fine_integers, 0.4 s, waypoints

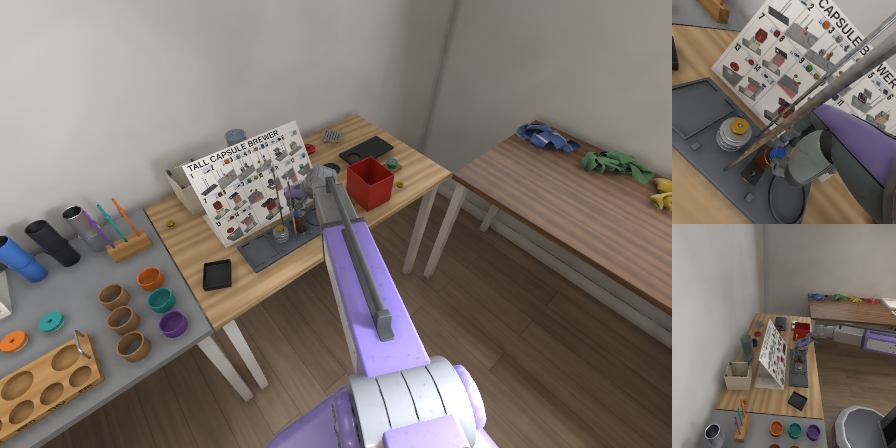R 723 -172 101, 1 0 -100, 96 28 1, 13, tips 15 32 122, 24 61 123, 6 59 123, -8 29 64, -17 31 56. Base. Camera 22 128 894, 55 -36 -75, -55 -84 0
72250,-17235,10126,18837,25105,92,1344,1473,3158,12201,2403,6058,12251,611,5947,12290,-769,2891,6441,-1727,3091,5627,0,0,0

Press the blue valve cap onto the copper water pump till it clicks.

72234,-17199,12181,18834,25108,88,2879,1472,2546,12201,2387,6945,12325,612,6959,12289,-856,2987,7419,-1732,3078,6592,-18,23,0
